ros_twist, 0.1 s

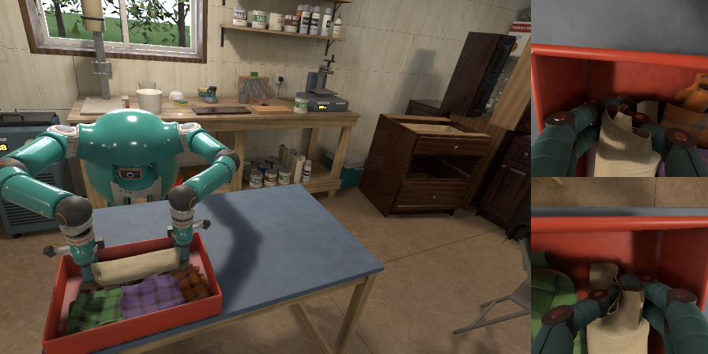R 618 -139 29, -12 -1 -99, -99 -4 12, 0, tips 0 -6 142, 12 9 145, -12 9 145. L 612 108 26, -13 0 -99, 99 3 -13, 0, tips 0 5 142, 12 -7 145, -12 -8 145. Base. Camera 1323 4 689, -79 40 -46, 40 91 11

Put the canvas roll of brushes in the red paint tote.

right_twist: {linear: {x: 0.000, y: 0.000, z: -0.004}, angular: {x: 0.00, y: 0.00, z: 0.00}}
right_gripper: {position: 0.000}
right_thumb: {thumb_x: 0.000, thumb_y: 0.000, thumb_z: 0.000}
right_index: {index_x: 0.000, index_y: 0.000, index_z: 0.000}
right_middle: {middle_x: 0.000, middle_y: 0.000, middle_z: 0.000}
left_twist: {linear: {x: -0.001, y: -0.001, z: -0.004}, angular: {x: 0.00, y: 0.00, z: 0.00}}
left_gripper: {position: 0.000}
left_thumb: {thumb_x: 0.000, thumb_y: 0.000, thumb_z: 0.000}
left_index: {index_x: 0.000, index_y: 0.000, index_z: 0.000}
left_middle: {middle_x: 0.000, middle_y: 0.000, middle_z: 0.000}
cmd_vel: {linear: {x: 0.000, y: 0.000}, angular: {z: 0.00}}
